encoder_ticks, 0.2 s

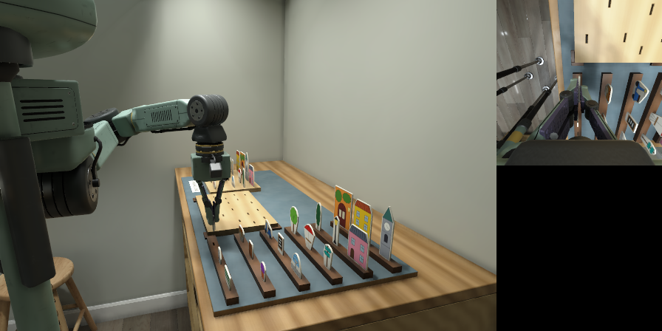R joints -45 98 70 139 69 97 39, 494 -130 90, 0 -1 -100, 71 -71 0, 2. Torso joints 618. Base. Camera -54 -545 369, 84 49 -23, 50 -87 -1
1532,3165,2842,3624,2836,3147,2492,2,618,0,0,2048

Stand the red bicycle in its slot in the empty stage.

1476,3179,2851,3570,2843,3155,2600,0,618,0,0,2048
